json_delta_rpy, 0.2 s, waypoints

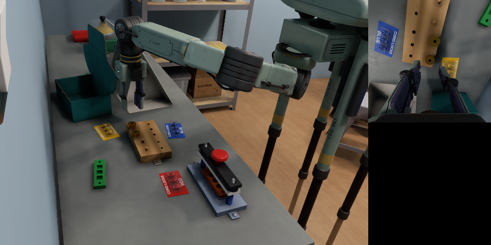R 723 -148 121, 0 -1 -100, 97 23 0, 38. Base. Camera 920 764 611, -34 -79 -51, -93 35 7

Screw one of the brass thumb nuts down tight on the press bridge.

{"arm": {"position": {"x": 0.0, "y": 0.0, "z": 0.9}, "rotation": {"roll": 0.3, "pitch": 0.0, "yaw": 8.8}}, "base": {"forward": -0.1, "left": 0.0, "turn_left": 0.0}}
